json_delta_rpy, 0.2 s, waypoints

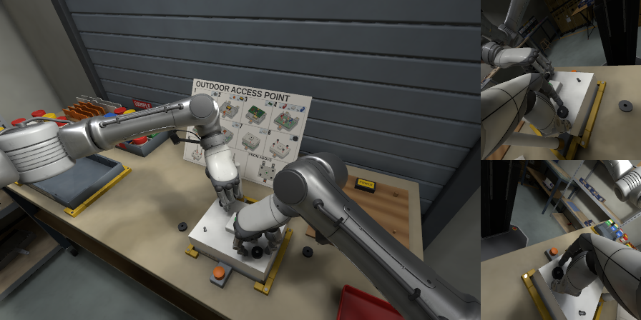R 516 -193 90, 1 0 -100, -32 95 -1, 21, tips 14 25 135, 17 76 136, 7 47 80, -11 43 71. L 628 -69 89, 0 0 -100, 73 68 0, 20, tips 14 -25 134, 17 -76 135, 6 -47 81, -11 -44 71. Base. Camera 262 -271 573, 71 28 -64, 32 -95 -6

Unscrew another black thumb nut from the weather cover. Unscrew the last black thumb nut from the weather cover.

{"right": {"position": {"x": -0.6, "y": -2.0, "z": 0.7}, "rotation": {"roll": 0.5, "pitch": 0.1, "yaw": -45.4}, "thumb": {"thumb_x": 0.4, "thumb_y": 0.0, "thumb_z": 0.1}, "index": {"index_x": -0.2, "index_y": 0.2, "index_z": 0.1}, "middle": {"middle_x": -0.9, "middle_y": 0.2, "middle_z": -0.2}, "ring": {"ring_x": 0.0, "ring_y": 0.4, "ring_z": -0.2}}, "left": {"position": {"x": -1.1, "y": -2.5, "z": 1.6}, "rotation": {"roll": 0.1, "pitch": 0.1, "yaw": -8.8}, "thumb": {"thumb_x": 0.5, "thumb_y": -0.6, "thumb_z": -0.8}, "index": {"index_x": -0.3, "index_y": -0.3, "index_z": 0.0}, "middle": {"middle_x": -0.1, "middle_y": 0.1, "middle_z": 0.0}, "ring": {"ring_x": 0.0, "ring_y": 0.0, "ring_z": -0.5}}, "base": {"forward": 0.1, "left": 0.0, "turn_left": 0.0}}
